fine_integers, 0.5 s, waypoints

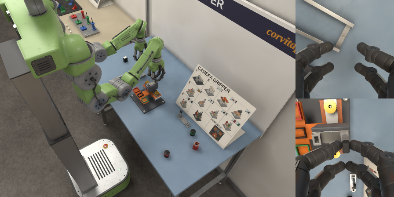R 530 -72 188, 4 0 -100, 100 -2 4, 8, tips 19 -10 147, 18 14 147, -18 8 146, -18 -6 146. L 580 191 140, 0 0 -100, 89 45 0, 34, tips 18 25 146, 18 -25 146, -18 -25 146, -18 24 146. Base. Camera -48 -881 1174, 34 54 -77, 84 -55 -1
52996,-7189,18805,22264,21776,535,839,1873,-1043,14661,1842,1397,14733,-1842,802,14573,-1842,-643,14570,58000,19103,13964,16482,26741,-35,3365,1827,2493,14613,1842,-2473,14637,-1842,-2499,14632,-1842,2434,14641,0,0,0

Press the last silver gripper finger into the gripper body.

53668,-11854,20040,22195,21924,352,3031,1872,-2322,14591,1842,2375,14642,-1842,2202,14605,-1842,-2196,14606,57994,19108,13970,16484,26744,-28,3384,1855,2457,14581,1842,-2463,14642,-1842,-2449,14563,-1842,2409,14579,-5,0,0
